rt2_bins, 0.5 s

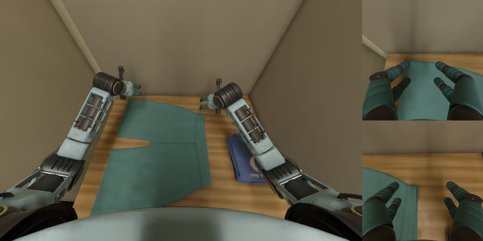R 561 -154 296, 57 0 -82, -1 -100 0, 91, tips 19 -53 131, 19 54 131, -19 54 131, -19 -54 131. L 636 256 315, 67 0 -75, -1 -100 0, 48, tips 19 32 131, 19 -32 131, -19 -33 131, -19 32 131. Base. Head 0 55. Camera 126 0 779, 57 0 -82, 0 -100 0

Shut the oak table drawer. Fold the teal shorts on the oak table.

0 133 137 114 128 128 128 138 128 140 128 128 115 128 128 115 128 128 141 128 139 136 112 128 128 128 146 128 128 128 128 128 128 128 128 128 128 128 128 128 128 128 128 128
